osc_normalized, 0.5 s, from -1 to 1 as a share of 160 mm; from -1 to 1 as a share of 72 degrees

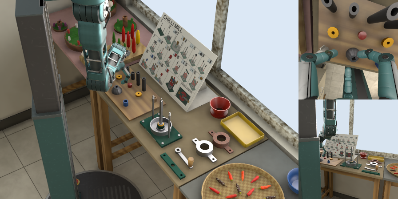R 174 330 57, 0 0 -100, 14 -99 0, 56, tips 0 -39 149, 30 17 145, -31 18 145. Base. Camera 38 -1448 1590, 12 72 -68, 99 -17 0

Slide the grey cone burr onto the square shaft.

[0.027, 0.001, -0.037, 0.000, 0.000, -0.151, 0.15, 0.000, -0.025, -0.005, 0.041, 0.026, 0.015, -0.045, 0.027, 0.017, 0.000, 0.000, 0.000]
